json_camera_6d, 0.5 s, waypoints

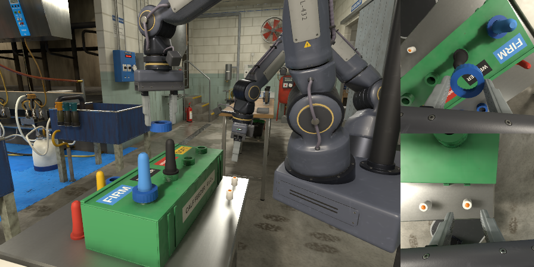R 123 76 843, -12 96 26, 25 -23 94, 42. L -100 -34 610, 0 97 24, -90 10 -42, 53. Base. Camera 382, 0 -97 -23
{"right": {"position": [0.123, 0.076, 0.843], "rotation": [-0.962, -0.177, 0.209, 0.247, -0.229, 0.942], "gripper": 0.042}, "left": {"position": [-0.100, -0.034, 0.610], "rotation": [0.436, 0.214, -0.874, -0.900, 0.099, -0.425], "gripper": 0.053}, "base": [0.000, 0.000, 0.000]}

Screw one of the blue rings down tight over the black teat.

{"right": {"position": [0.123, 0.075, 0.844], "rotation": [-0.962, -0.177, 0.209, 0.247, -0.229, 0.942], "gripper": 0.042}, "left": {"position": [-0.077, -0.020, 0.612], "rotation": [0.555, 0.197, -0.808, -0.832, 0.132, -0.539], "gripper": 0.044}, "base": [0.000, 0.000, 0.000]}
